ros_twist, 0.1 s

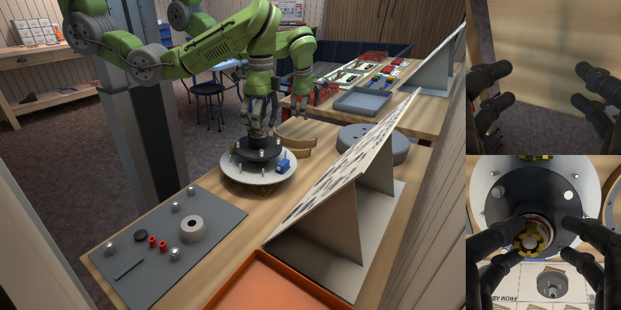R 483 -7 156, 1 0 -100, -2 100 0, 34, tips 19 -25 147, 18 25 147, -18 26 147, -18 -28 147. L 473 316 92, 1 34 -94, -2 -94 -34, 60, tips 19 38 146, 18 -38 146, -18 -38 146, -18 38 147. Base. Camera 828 -533 450, -55 65 -53, 78 63 -5

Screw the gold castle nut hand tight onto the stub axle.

right_twist: {linear: {x: 0.011, y: -0.036, z: -0.007}, angular: {x: 0.00, y: 0.00, z: 0.00}}
right_gripper: {position: 0.032}
right_thumb: {thumb_x: 0.000, thumb_y: 0.000, thumb_z: 0.000}
right_index: {index_x: 0.000, index_y: 0.000, index_z: 0.000}
right_middle: {middle_x: 0.000, middle_y: -0.025, middle_z: 0.000}
right_ring: {ring_x: 0.000, ring_y: 0.000, ring_z: 0.000}
left_twist: {linear: {x: 0.000, y: 0.000, z: 0.000}, angular: {x: 0.00, y: 0.00, z: 0.00}}
left_gripper: {position: 0.060}
left_thumb: {thumb_x: 0.000, thumb_y: 0.000, thumb_z: 0.000}
left_index: {index_x: 0.000, index_y: 0.000, index_z: 0.000}
left_middle: {middle_x: 0.000, middle_y: 0.000, middle_z: 0.000}
left_ring: {ring_x: 0.000, ring_y: 0.000, ring_z: 0.000}
cmd_vel: {linear: {x: 0.000, y: 0.000}, angular: {z: 0.00}}
